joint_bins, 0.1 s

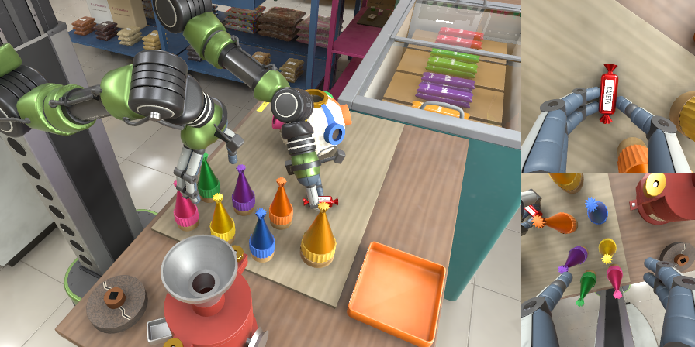R joints -3 12 102 40 -100 115, 538 -128 200, 0 0 -100, -17 -99 0, 102, tips 0 -60 145, 12 58 147, -12 58 147. L joints -14 31 41 34 -41 105, 692 48 28, 23 12 -97, 44 -90 0, 19, tips 0 18 145, 12 -19 146, -12 -19 146. Torso joints 800. Base. Camera 857 -541 688, -34 64 -69, 90 44 -3

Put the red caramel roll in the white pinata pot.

128 128 128 128 128 128 205 128 128 128 128 128 128 128 128 128 128 126 134 126 125 131 10 128 128 128 128 128 128 128 128 128 128 128 128 128
